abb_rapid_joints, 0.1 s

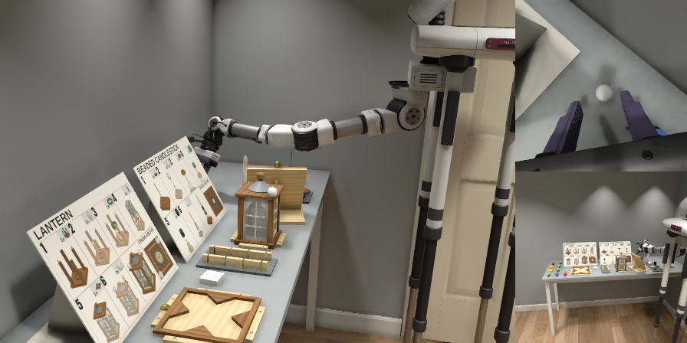R joints -28 76 80 53 137 85 -80, 971 121 73, 27 42 -86, 82 -57 -2, 47. Torso joints 675. Base. Camera 332 1921 672, 21 -94 -28, -97 -23 3
MoveAbsJ [-28.5,76.4,79.6,52.7,136.9,85.0,-79.7], vmax, fine, tool0;
g_MoveTo 47.2;
Set_torso [674.9];
Set_base [0.0,0.0,0.0];

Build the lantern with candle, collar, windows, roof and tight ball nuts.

MoveAbsJ [-27.3,74.7,80.2,48.6,137.6,80.9,-79.0], vmax, fine, tool0;
Set_base [0.0,0.2,0.0];
